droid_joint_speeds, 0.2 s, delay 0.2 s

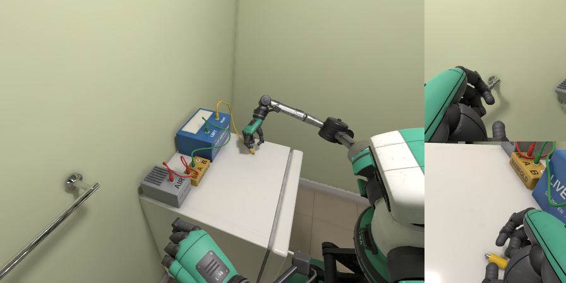R joints 76 69 -43 77 116 -92 -32, 526 -371 889, -32 26 -91, 67 75 -2, 14, tips 17 27 106, 17 67 108, 6 43 74, -10 41 66, -21 39 60. L joints 104 81 -53 114 88 -46 15, 579 264 1142, 59 -27 -76, -69 32 -65, 14, tips 17 -27 107, 17 -67 108, 6 -43 74, -10 -41 66, -21 -39 60. Torso joints 127. Base. Camera 463 426 1553, 26 -73 -63, -95 -33 -1

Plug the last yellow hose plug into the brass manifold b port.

[-0.10, -0.02, -0.01, -0.04, -0.04, 0.16, 0.02, 0.85, 0.000, 0.000, 0.000, 0.000, 0.000, 0.000, 0.000, 0.000, 0.000, 0.000, 0.000, 0.000, 0.000, 0.000, 0.000, 0.00, 0.00, 0.00, 0.00, 0.00, 0.00, 0.00, 0.85, 0.000, 0.000, 0.000, 0.000, 0.000, 0.000, 0.000, 0.000, 0.000, 0.000, 0.000, 0.000, 0.000, 0.000, 0.000, 0.000, 0.000, 0.000, 0.00]
